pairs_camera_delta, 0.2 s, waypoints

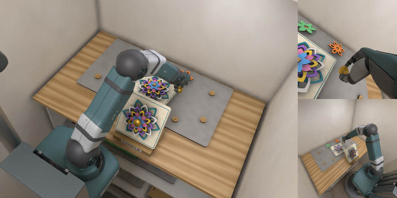R 155 -54 1419, -6 58 81, 68 -58 46, 15, tips 15 24 124, 15 66 125, 7 43 65. Base. Camera 1209, 7 -59 -81

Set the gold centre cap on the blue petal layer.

position x=-49 y=-19 z=+6 rotation rx=+0.3 ry=-2.9 rz=-3.9 grip=-15 thumb thumb_x=+0 thumb_y=+11 thumb_z=-3 index index_x=+1 index_y=-10 index_z=-3 middle middle_x=+0 middle_y=+0 middle_z=-2 | base forward=+0 left=+0 turn_left=+0.0
